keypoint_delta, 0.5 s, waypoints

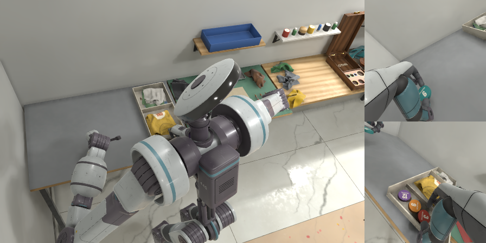R 123 1509 1028, -2 100 2, -59 -3 81, 27, tips 24 25 133, 25 91 135, 8 54 92. L -309 1462 928, -1 100 1, 58 2 -81, 23, tips 25 -28 134, 25 -87 135, 9 -56 81. Base. Camera 1531, 8 78 61, 99 -10 0

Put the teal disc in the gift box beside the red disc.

R500458513499500503493497509t500500500i500499501m500500500 L529500510490500512509500488t500497499i500503499m500500500 B500500500
